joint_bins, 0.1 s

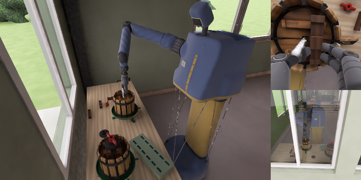R joints 114 53 -129 128 -69 -2 -103, 580 -335 278, 1 -6 -100, -10 -99 6, 24, tips 0 -24 176, 15 22 178, -15 22 178. Torso joints 781. Base. Camera 891 892 1095, -27 -80 -54, -94 34 -4

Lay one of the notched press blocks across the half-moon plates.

128 128 128 128 128 128 128 15 128 128 128 128 128 128 128 128 128 128 128 128 128
